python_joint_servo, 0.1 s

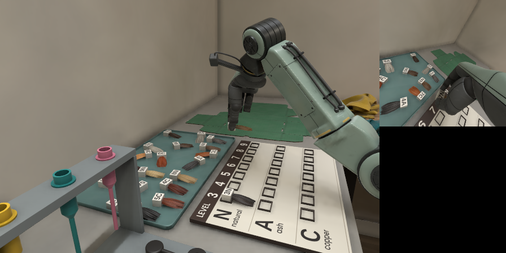R joints -27 2 135 -27 -106 45, 492 132 919, 8 14 -99, 87 -48 1, 10, tips 19 36 148, 21 77 150, 9 53 75, -14 51 67. Torso joints 608. Base. Camera -118 514 1149, 88 -36 -32, -39 -92 -3
arm.servo_j([-0.477, 0.035, 2.363, -0.469, -1.852, 0.777])
arm.gripper.move(0.010)
arm.move_thumb(0.019, 0.036, 0.148)
arm.move_index(0.021, 0.077, 0.150)
arm.move_middle(0.009, 0.053, 0.075)
arm.move_ring(-0.014, 0.051, 0.067)
torso.move(0.608)
base.move(0.000, 0.000, 0.000)

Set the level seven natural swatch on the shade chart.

arm.servo_j([-0.517, -0.050, 2.371, -0.572, -1.863, 0.942])
arm.gripper.move(0.000)
arm.move_thumb(0.021, 0.049, 0.145)
arm.move_index(0.023, 0.063, 0.145)
arm.move_middle(0.009, 0.054, 0.075)
